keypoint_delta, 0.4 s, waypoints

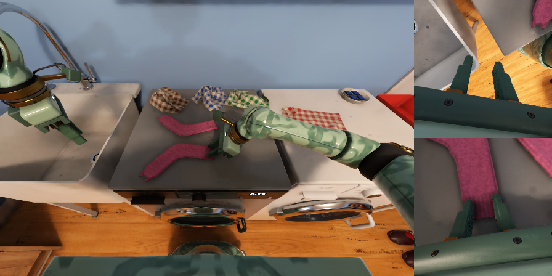R 14 429 281, -61 79 8, 13 1 99, 29. L -348 287 234, 1 100 0, 69 -1 -72, 32. Base. Head 0 52. Camera 1297, 0 78 62, 100 0 0

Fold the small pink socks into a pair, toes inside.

R500503500 L500500500 B500500500 E501500
